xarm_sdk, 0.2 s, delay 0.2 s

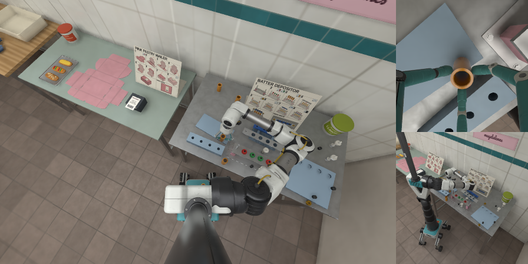R 397 -177 77, 0 0 -100, -99 16 0, 34, tips 0 -24 199, 21 12 199, -20 11 199. Base. Head 0 69. Camera 36 -9 1095, 36 0 -93, 0 -100 0
arm.set_servo_cartesian([396.6, -177.1, 77.4, -179.9, 0.0, -99.4])
arm.set_gripper_position(165)
arm.move_thumb(0.0, -23.7, 199.2)
arm.move_index(20.7, 12.2, 199.3)
arm.move_middle(-19.5, 11.2, 199.0)
base.move(0.0, 0.0, 0.0)
head.move(0.0, 68.6)

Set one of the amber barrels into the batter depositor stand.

arm.set_servo_cartesian([396.7, -177.1, 77.5, -179.9, 0.0, -99.4])
arm.set_gripper_position(79)
arm.move_thumb(0.0, -15.3, 196.2)
arm.move_index(8.7, 4.7, 195.1)
arm.move_middle(-9.3, 5.4, 195.6)
